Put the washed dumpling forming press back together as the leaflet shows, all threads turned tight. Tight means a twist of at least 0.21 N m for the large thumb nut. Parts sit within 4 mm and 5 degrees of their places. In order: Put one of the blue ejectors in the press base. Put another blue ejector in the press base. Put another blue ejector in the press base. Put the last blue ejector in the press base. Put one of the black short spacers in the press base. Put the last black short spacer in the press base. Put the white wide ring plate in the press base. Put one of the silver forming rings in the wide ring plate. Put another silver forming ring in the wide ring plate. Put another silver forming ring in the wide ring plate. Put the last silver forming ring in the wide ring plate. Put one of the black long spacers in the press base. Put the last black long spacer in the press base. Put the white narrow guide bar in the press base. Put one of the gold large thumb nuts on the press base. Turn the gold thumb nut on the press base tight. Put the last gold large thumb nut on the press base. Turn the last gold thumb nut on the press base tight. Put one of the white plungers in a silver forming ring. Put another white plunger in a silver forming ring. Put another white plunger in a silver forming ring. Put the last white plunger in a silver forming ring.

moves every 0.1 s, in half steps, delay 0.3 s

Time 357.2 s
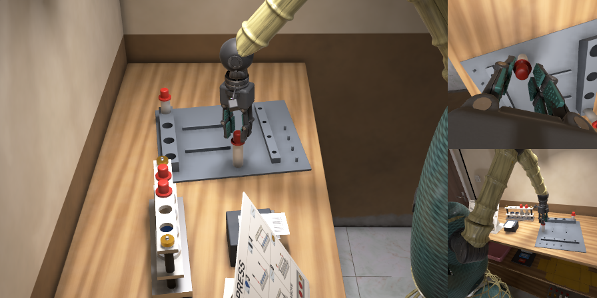C536 R509741603500600500410501543037e589594591

hold
R499500498500500500463
R499500498
hold
hold
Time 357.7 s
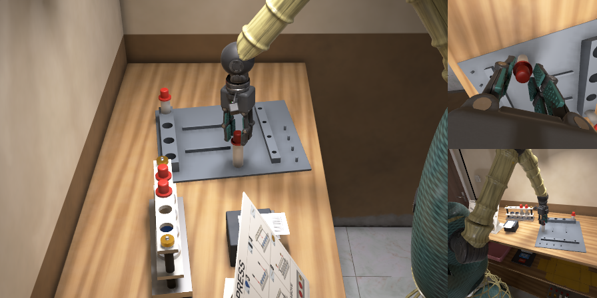C536 R509742603500600500410500543037e589595591

hold
hold
R500470500
R500438500
R499410496e551466491
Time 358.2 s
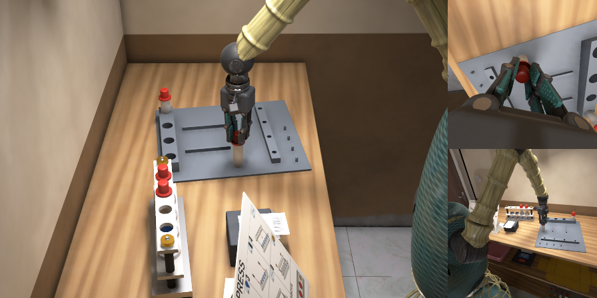C536 R509741603500600500410500543023e589595591

R496398488e553464487
R483402468500496500500e540470477
R471418442499488498500e520480470
R461440422500484497500e498492464
R452456411500482500500e485498464
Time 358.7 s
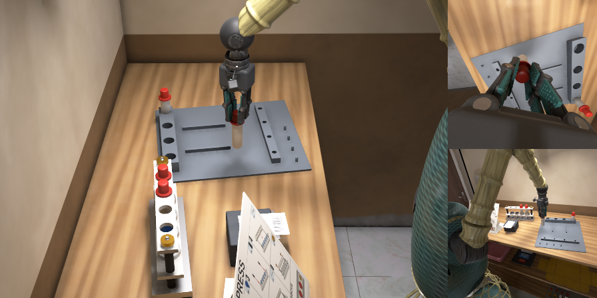C536 R508719600499600500409499542023e601586587

R450466407500482500500e479502463
R452464406500482500500e475504464
R452466406498482501500
R450464405498482501500
R453466405497482500500
